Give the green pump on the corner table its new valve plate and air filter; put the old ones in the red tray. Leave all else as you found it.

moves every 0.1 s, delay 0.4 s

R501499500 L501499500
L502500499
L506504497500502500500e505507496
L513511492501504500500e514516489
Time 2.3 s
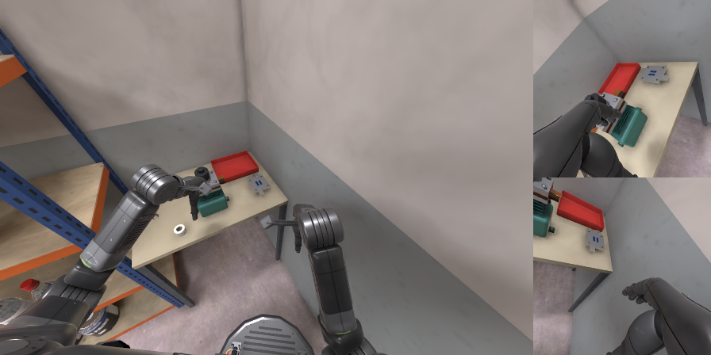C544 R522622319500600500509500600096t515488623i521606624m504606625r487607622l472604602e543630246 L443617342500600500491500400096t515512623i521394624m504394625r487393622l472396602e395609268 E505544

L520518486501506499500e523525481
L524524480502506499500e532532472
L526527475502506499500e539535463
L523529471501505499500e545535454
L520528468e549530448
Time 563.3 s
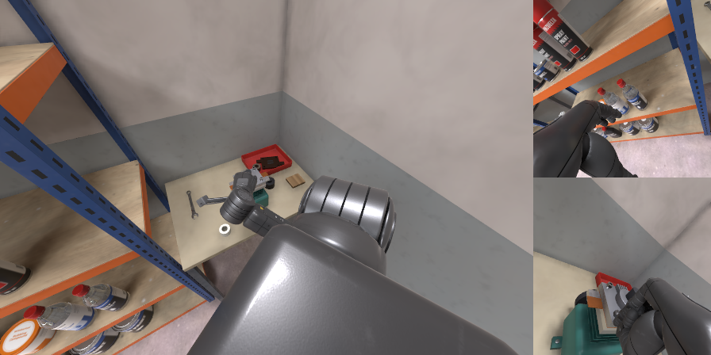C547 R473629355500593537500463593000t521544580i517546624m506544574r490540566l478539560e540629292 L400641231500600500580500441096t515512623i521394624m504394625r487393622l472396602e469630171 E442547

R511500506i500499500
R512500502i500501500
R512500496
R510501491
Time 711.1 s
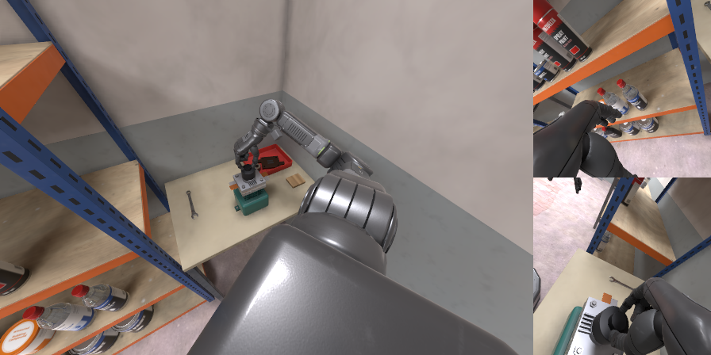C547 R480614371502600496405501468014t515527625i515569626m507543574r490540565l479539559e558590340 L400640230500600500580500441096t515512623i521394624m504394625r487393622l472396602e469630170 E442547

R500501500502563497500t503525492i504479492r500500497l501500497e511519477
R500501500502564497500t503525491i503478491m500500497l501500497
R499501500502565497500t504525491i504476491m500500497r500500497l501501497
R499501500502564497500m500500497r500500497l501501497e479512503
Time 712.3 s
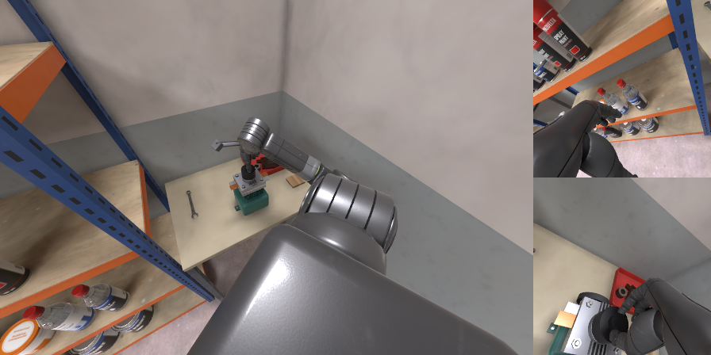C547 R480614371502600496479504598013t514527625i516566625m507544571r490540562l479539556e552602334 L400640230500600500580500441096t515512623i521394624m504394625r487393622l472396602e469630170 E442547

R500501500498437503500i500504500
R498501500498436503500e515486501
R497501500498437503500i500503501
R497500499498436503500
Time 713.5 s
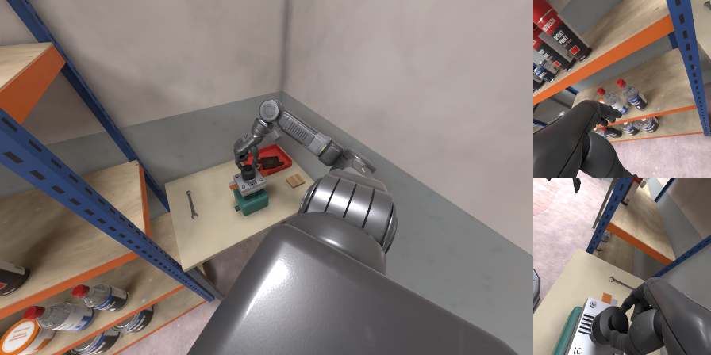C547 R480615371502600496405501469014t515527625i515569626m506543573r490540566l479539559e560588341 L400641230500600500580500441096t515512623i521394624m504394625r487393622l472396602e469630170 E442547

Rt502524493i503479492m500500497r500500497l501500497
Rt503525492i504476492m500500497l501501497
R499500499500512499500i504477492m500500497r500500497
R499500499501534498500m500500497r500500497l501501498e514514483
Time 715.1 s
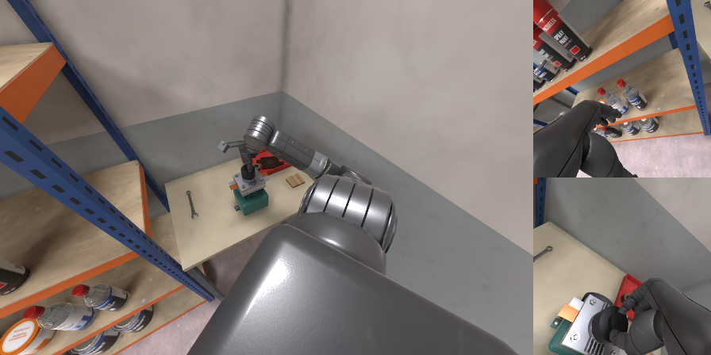C547 R480615371502600496474504596012t514528625i516565625m506543565r490541557l478541552e556599335 L400640231500600500580500441096t515512623i521394624m504394625r487393622l472396602e469630170 E442547

R499501499498447501500t501498500i500505501
R499501499498437502500i499506501
R499501500498436503500e520488495
R498501500498436504500i500505501
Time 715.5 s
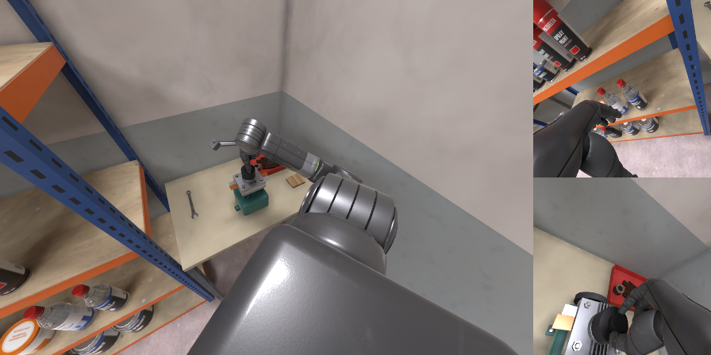C547 R480615372502600496474505596015t514525624i516566625m506543566r490540558l478540553e557598335 L400640230500600500580500441096t515512623i521394624m504394625r487393622l472396602e469630170 E442547

R497501500498436503500i500505501
R497501500498436503500e489480522
R498501500498448503500t501506500i500503501m500500508r500500508l501499507
R498501499499466503500i500502501
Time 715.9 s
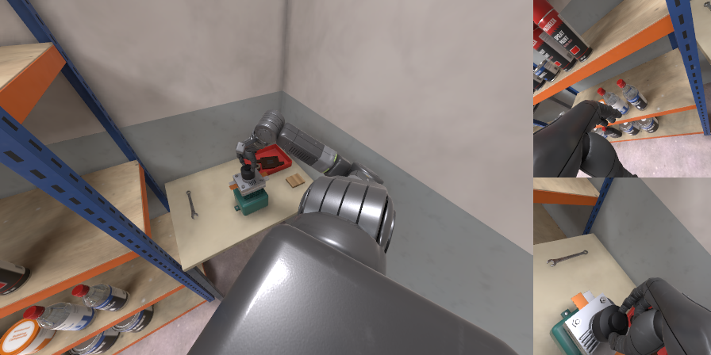C547 R480615372503600496413505549018t514524625i515569625m506543566r490540558l478540553e565593334 L400640231500600500580500441096t515512623i521394624m504394625r487393622l472396602e468630171 E442547

R499500498499483501500t501506500
R499500498500490500500t500501499i500501500
R499501499500506499500t501509497i501491498m500501500r500501499l500501499
R498501499501531498500t502518494i502482495m500500497r500500497l500500497
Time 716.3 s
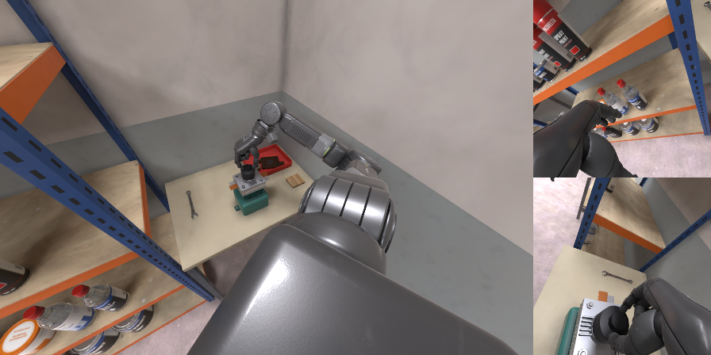C547 R480615371502600496404501473014t515527625i515569625m506543572r490540564l479539558e561586341 L400640230500600500580500441096t515512623i521394624m504394625r487393622l472396602e469630170 E442547

R499501499501552497500t503525492i503476493l501500497
R499501499502561497500t503524492m500500497r500500497l501500497e517518476
R499501499502563497500t504524492m500500497r500500497l501501497
R498501499502564497500m500500497
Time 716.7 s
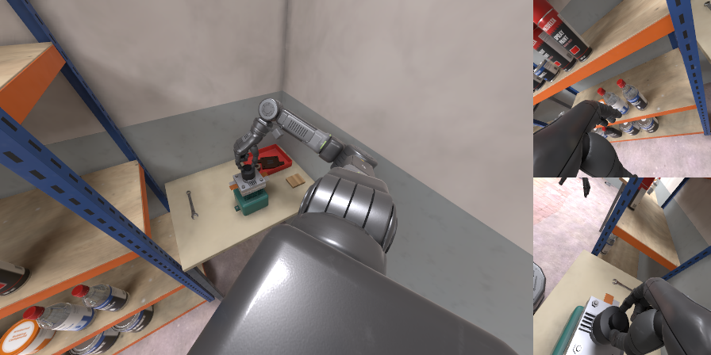C547 R480615371503600496402502481012t514529624i515567625m506544573r490540565l479539559e563587340 L400640230500600500580500441096t515512623i521394624m504394625r487393622l472396602e469630170 E442547

R498501500502564497500m500500497r500500497l500500498e488509502
R498501500502563497500i503480493m500500497r500500497l500500498
R498500500502553497500t502513496i502490497m500500499r500500499l500500499
R498500500501533498500t500501500i500501500m500500502r500500502l500500501
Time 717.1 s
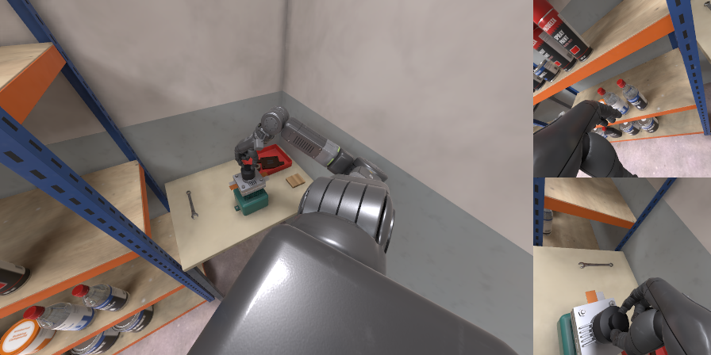C547 R480615371503600495419505558011t513529624i515566625m507544569r491540561l479540555e566592333 L400640230500600500580500441096t515512623i521394624m504394625r487393622l472396602e469630170 E442547

R498500500500517499500t500499500i500502500m500500502r500500502
R499500500500509499500t500499500i499503501
R499500500500494499500t501499499i500503500
R499501500499469500500i500503500
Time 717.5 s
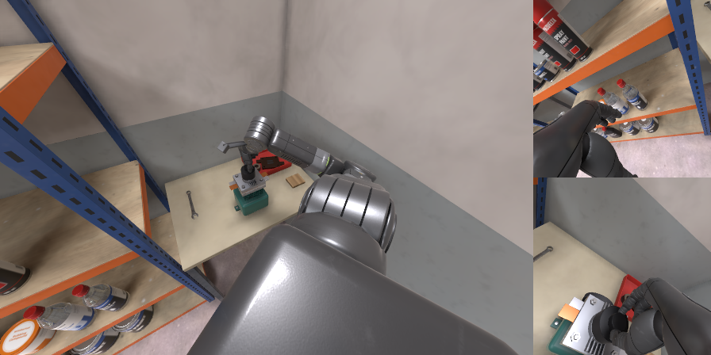C547 R480615371502600496470504595011t514528624i515566624m507544566r491540559l479540553e558595337 L400640231500600500580500441096t515512623i521394624m504394625r487393622l472396602e469630170 E442547

R499501500498448502500i500504500
R499501499498438503500i500504501e530490486
R499501499498436503500
R498501500498435503500i500503501
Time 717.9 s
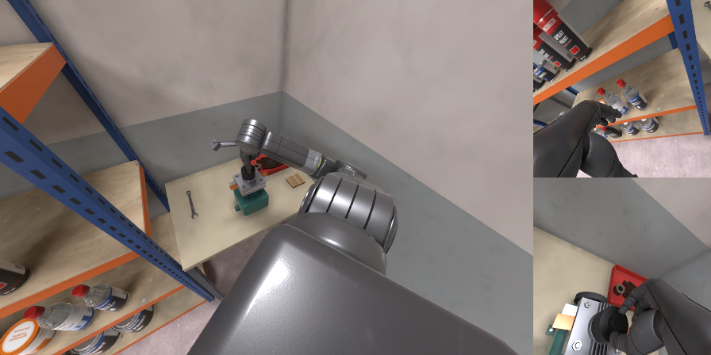C547 R480615371503600496473505596015t513526624i515567624m507544568r491540561l479540555e559594337 L400640230500600500580500441096t515512623i521394624m504394625r487393622l472396602e469630170 E442547

R498501500498436503500e497484514
R498501500498436503500
R498501500499447503500t501503501i500504501m500500506r499500505l500499505
R498500500499466502500
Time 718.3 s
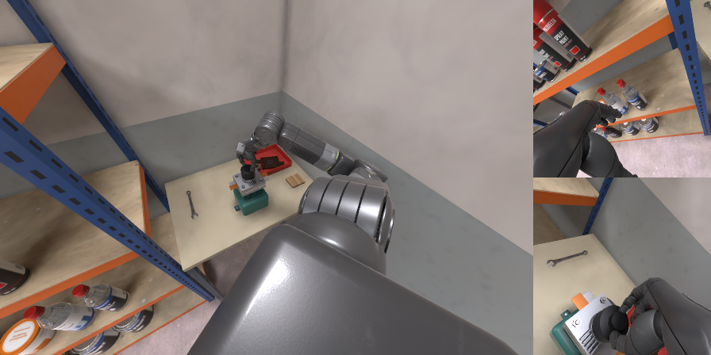C547 R480615371503600496408505539016t514526624i515569624m507544568r491540561l479540555e567589335 L400640231500600500580500441096t515512623i521394624m504394625r487393622l472396602e469630170 E442547

R499500499499483501500t501503501
R499500498500490500500t501505500
R499501499500493500500t500503500
Rt501509498i501492499m500500499r500500499l500501499
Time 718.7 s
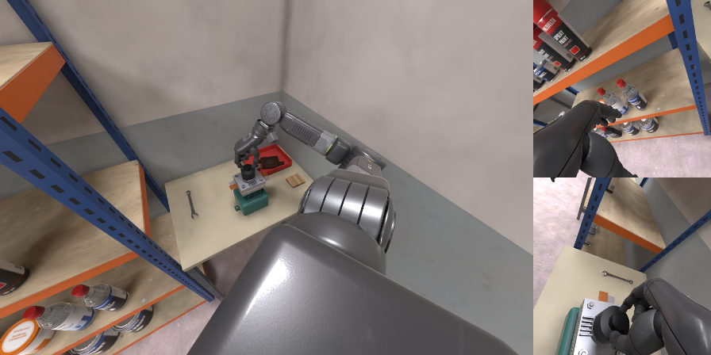C547 R480615371503600496403502476014t514527624i515569624m507543571r490540564l479539557e563582342 L400640230500600500580500441096t515512623i521394624m504394625r487393622l472396602e469630170 E442547

Rt502518494i502483496m500500497r500500497l501500497
Rt502524491i503476493
Rm500500497r500500497l501501497
R497500499500503500500t503523492i503479494m500500497r500500497l501501497
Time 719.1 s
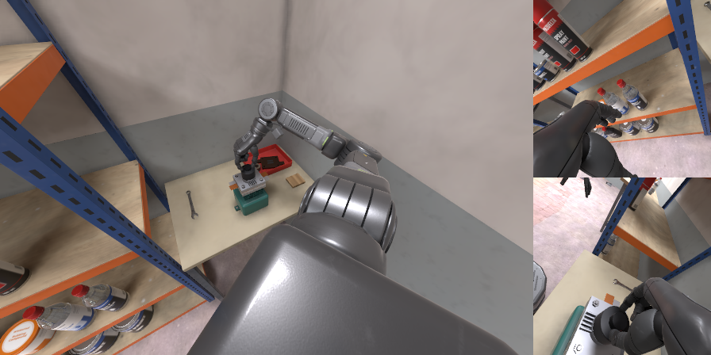C547 R480614371503600496407501463014t515529625i515572625m507544574r490540566l478539560e561581343 L400640230500600500580500441096t515512623i521394624m504394625r487393622l472396602e469630170 E442547

R497500499501516500500m500500497
R497500499501530499500m500500497r500500497l500500498
R498500499501540499500t503524491i502481494m500500497r500501497l500500498
R498501499501542498500
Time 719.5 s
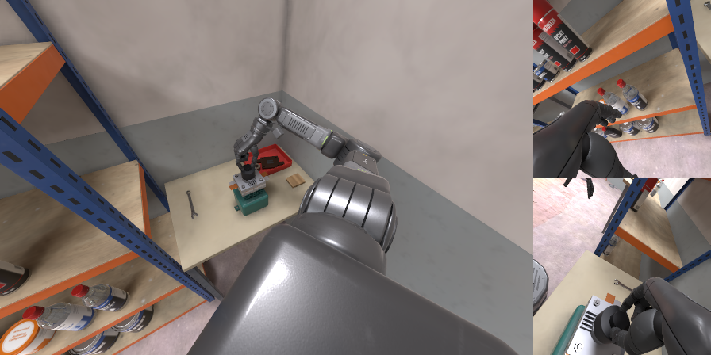C547 R480615371503600496407501463009t515532624i515568624m507544571r490540563l479539556e562581343 L400640230500600500580500441096t515512623i521394624m504394625r487393622l472396602e469630170 E442547

R498501500501543498500m500500497r500501498l500501498
R498501500501542498500
R498501500502542498500
R498501501502542498500m500501498r500501499l500501499
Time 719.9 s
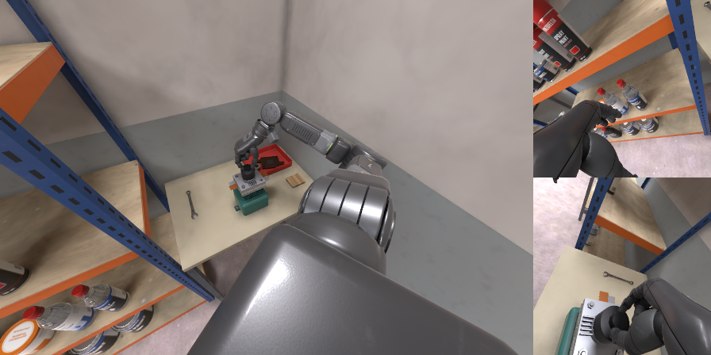C547 R480615371503600495400503501010t515531624i516567625m507544567r490540559l479540553e567585337 L400640230500600500580500441096t515512623i521394624m504394625r487393622l472396602e469630170 E442547

R498501501501542497500
R498501501501543497500e485503509
R498500501501543497500r500501499
R498500501501540498500
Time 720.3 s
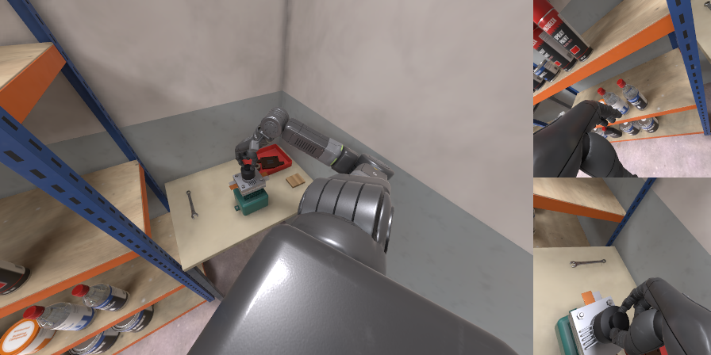C547 R480615371502600496420504559010t515531624i516567625m507544564r490541557l478541552e569588334 L400640231500600500580500441096t515512623i521394624m504394625r487393622l472396602e469630171 E442547

R499500501501527499500
R499500501500512499500
hold
hold
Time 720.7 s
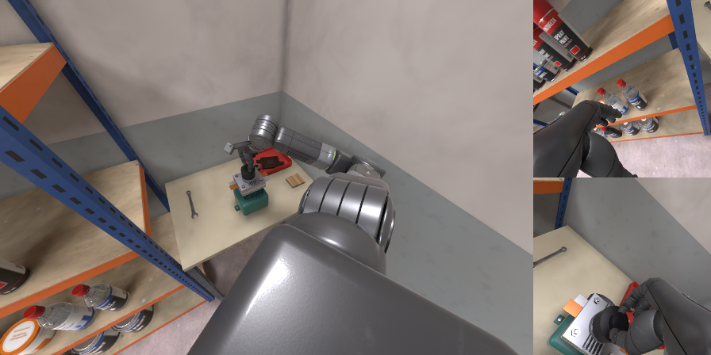C547 R480615371502600496457504590011t515530624i516566624m507545563r490542556l478542551e562590338 L400640231500600500580500441096t515512623i521394624m504394625r487393622l472396602e469630171 E442547

hold
R499500501500507499500
R498500501500513499500
R498500501500511499500
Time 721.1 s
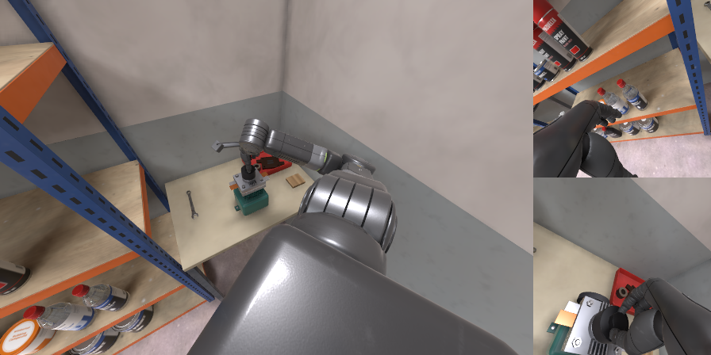C547 R480615371502600496473504596011t515530625i516566624m507545563r490542556l478542551e560590339 L400640231500600500580500441096t515512623i521394624m504394625r487393622l472396602e469630170 E442547

hold
hold
R499500501499507499500
R499500501500513499500e490497507
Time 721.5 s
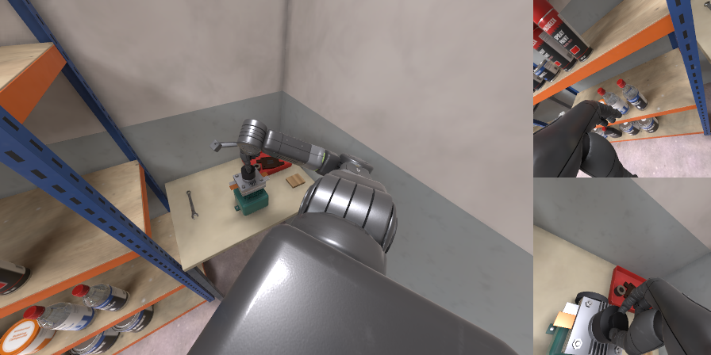C547 R480615371502600496483504598011t515530625i516566624m507545563r490542556l478542551e557591340 L400640231500600500580500441096t515512623i521394624m504394625r487393622l472396602e469630170 E442547

R498500501500512499500
hold
hold
hold
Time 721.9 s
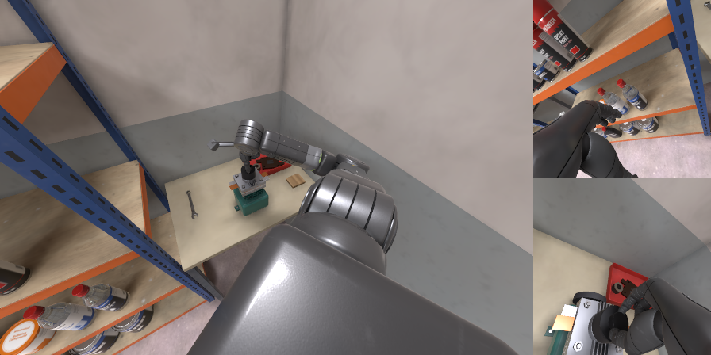C547 R480615371502600496492504600011t515530625i516566624m507545563r490542556l478542551e555591341 L400640231500600500580500441096t515512623i521394624m504394625r487393622l472396602e469630170 E442547

R499500501500507500500e496495505
R499500501500512499500e492492509
R499500501500511499500
hold
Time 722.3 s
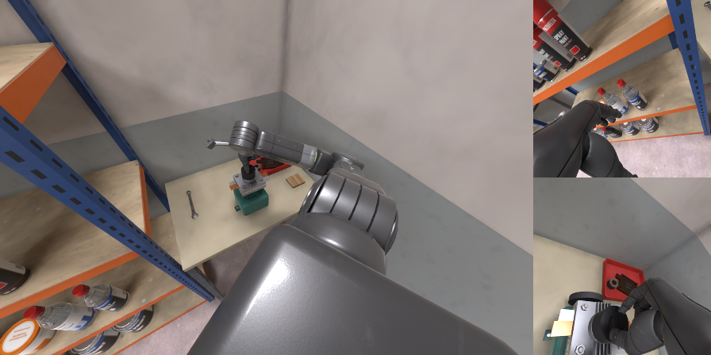C547 R480615371502600496497504600011t515530624i516566624m507545563r490542556l478542551e554591342 L400640231500600500580500441096t515512623i521394624m504394625r487393622l472396602e469630170 E442547

hold
hold
Rt501513496i501491498
Rt499500500i500499500
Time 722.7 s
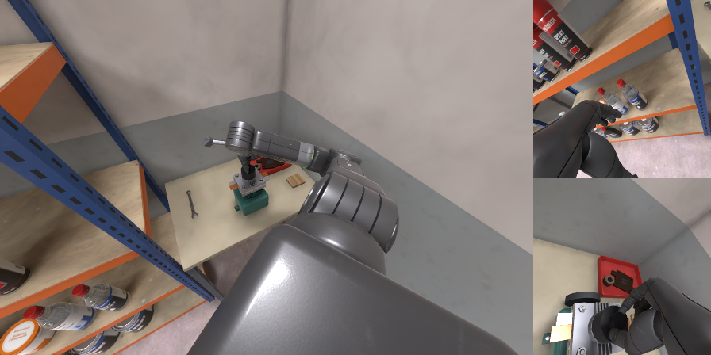C547 R480615371503600497509503600011t515530624i516566624m507545563r490542556l478542551e552589344 L400640231500600500580500441096t515512623i521394624m504394625r487393622l472396602e469630170 E442547

Rt500499500i500501500
R499500501t500499500i500502500
Rt500499499i500503500
Ri500504500
Rt500499500
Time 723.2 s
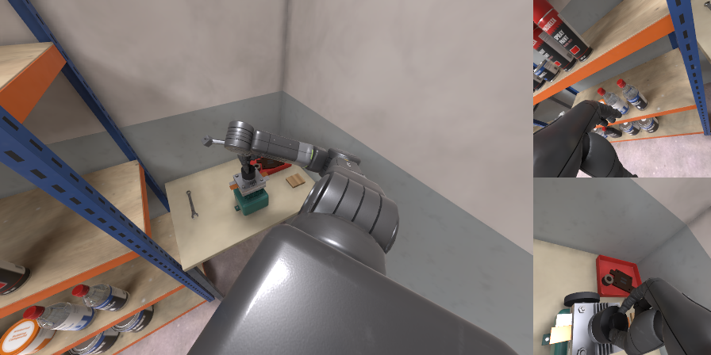C547 R480615371502600496509503600013t515528625i516566624m507545563r490542556l478542551e552589344 L400640230500600500580500441096t515512623i521394624m504394625r487393622l472396602e469630170 E442547

Ri500504501
R498500500501499501500i500504501
R498500501502496502500
R498500501502484503500
R498500500501466502500t500501500i499504501e536486489
R499500500501451501500e542492480
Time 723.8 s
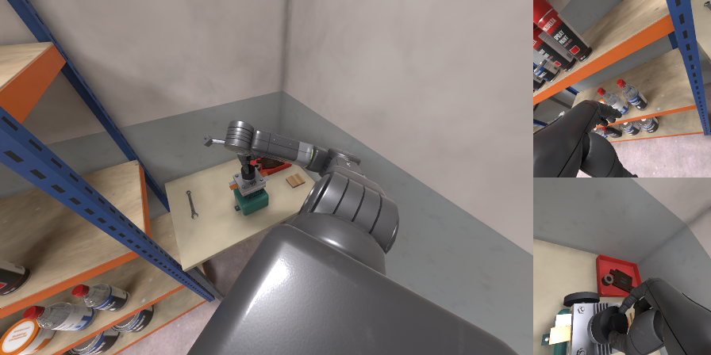C547 R480615371502600497509503600017t515525625i516569624m507545563r490542556l478542551e552589344 L400640230500600500580500441096t515512623i521394624m504394625r487393622l472396602e469630170 E442547

R500500499501444501500i500498500
R500500500501443501500t499502499i501495499
R500501501500442501500i500494499
R499501501500441501500t498501499i500493499
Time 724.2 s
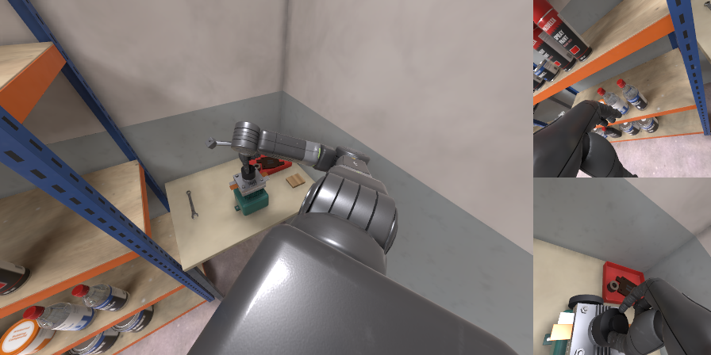C547 R480615372500600498480502598019t516525625i516572625m507545563r490542556l478542551e563585341 L400640230500600500580500441096t515512623i521394624m504394625r487393622l472396602e469630170 E442547

R499501500500442501500i501492499e502489504
R499501500500441501500t498502500i501492499
R499501500500441501500i502491499
R499500500500450501500t500507499i501492499m499499511r500498509l501498508
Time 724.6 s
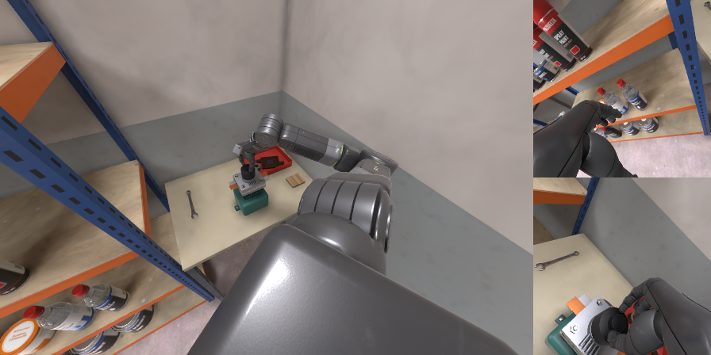C547 R480615372500600499419501558018t516526624i515572625m507545563r490542556l478542551e572582335 L400640230500600500580500441096t515512623i521394624m504394625r487393622l472396602e469630170 E442547

R500500500500467500500i501493499m500499509r500498508l501498507
R499500500500485500500t500509498i500496499m500500506r500499505l501499504
R499500500500498500500t499508498i500494499m500500499r500501499
R498500500500504500500t499508498i501492498m500500498l500500498
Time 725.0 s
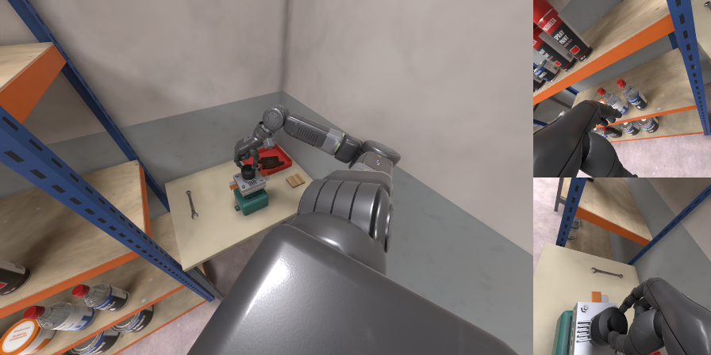C547 R480615372500600499401500485017t516525624i515570625m507545563r490542556l478542551e568575342 L400640230500600500580500441096t515512623i521394624m504394625r487393622l472396602e469630170 E442547

Rt499509498i501491498m500500498r500501498l500500498
Rt500511497i501489497m500500498
Rt500512497i501489497r499500498l500501498
Rt500514497i501488497m500500498
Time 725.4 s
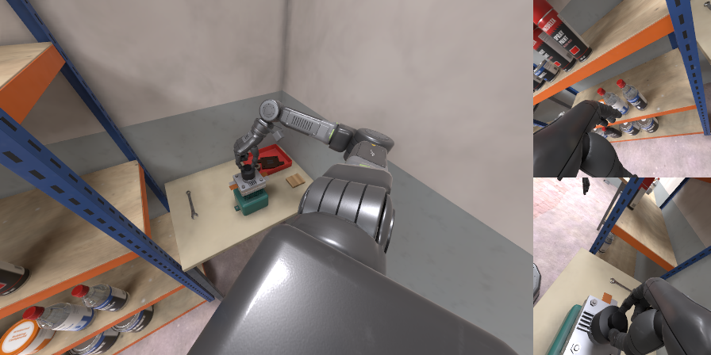C547 R480615372500600499406500467012t516529624i516567625m506544570r490541562l479540557e567573343 L400640230500600500580500441096t515512623i521394624m504394625r487393622l472396602e469630170 E442547

R499500500500501500500t500515496i502487496r500500498
R499500500500513500500t500516496i502485496m500501498l500500499
R498501500500527500500t500518495i502484495
R498500500500537500500t501519494i502483494m500501498r500501499l500500499
R498500500500539500500t502520493i503482494r500501498
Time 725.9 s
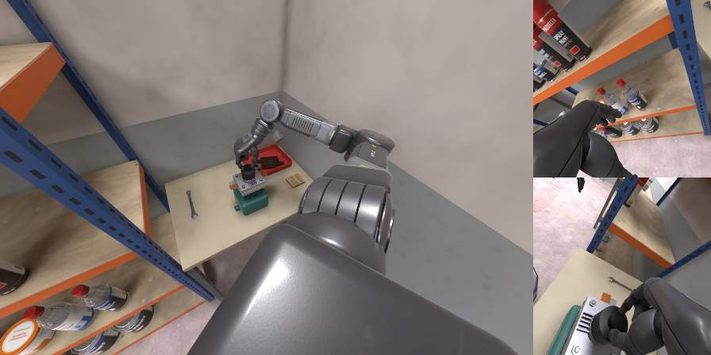C547 R480615372500600499405500470011t516529624i515566625m507544567r490541560l478541554e567574343 L400640230500600500580500441096t515512623i521394624m504394625r487393622l472396602e469630170 E442547

R498500500500540500500t502522493l501501499
R498500500500540500500t503523493i503481494m500500499
R498500500501540500500t503524492i502480493l500501499
R498500500501539499500
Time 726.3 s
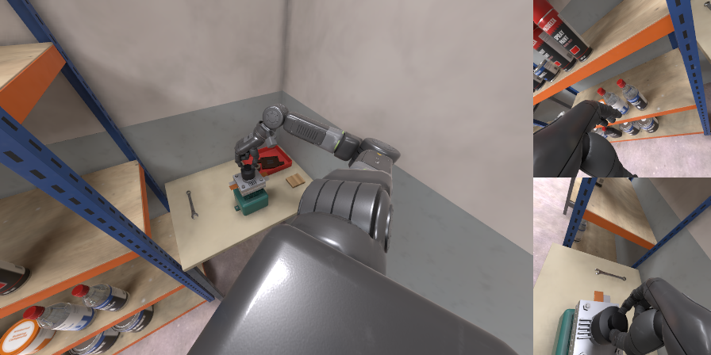C547 R480615372500600499401500510011t515529624i516565624m507545565r490542558l478541553e571579338 L400640230500600500580500441096t515512623i521394624m504394625r487393622l472396602e469630170 E442547

R498500500500539499500t504524492m500500499r499501499l500500499
R498500501500539500500
R498500501500540500500
R498500501501539499500
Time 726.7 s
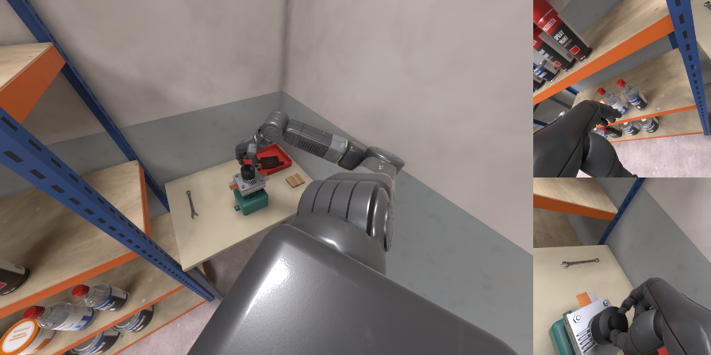C547 R480615372500600499419501559011t514529624i516564625m507545564r490542557l478542552e572582335 L400640231500600500580500441096t515512623i521394624m504394625r487393622l472396602e469630170 E442547

R498500501501527499500
Rt506525492m500500499r500500499
hold
hold
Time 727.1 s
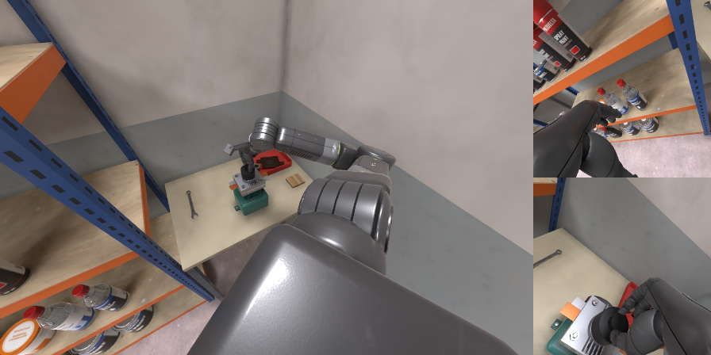C547 R480615372499600499459501591011t513528624i515564624m507545563r490543556l478542551e567581340 L400640231500600500580500441096t515512623i521394624m504394625r487393622l472396602e468630171 E442547

R498500500500500500500
hold
hold
hold
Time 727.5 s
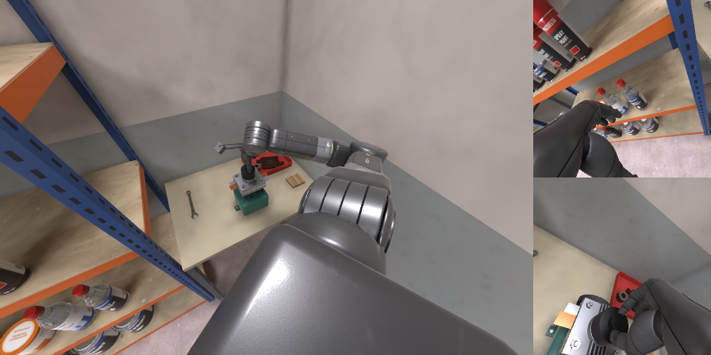C547 R480615372500600499469500595011t514528624i515564624m507545563r490543556l478542551e565581342 L400640231500600500580500441096t515512623i521394624m504394625r487393622l472396602e469630171 E442547

Rt504517495i502487496
Rt501504499i501497499
Rt500499500i500501500
Rt500499500i500501500
Rt501498500i500502500
Rt501498500i500502500
Rt501498500i500503500
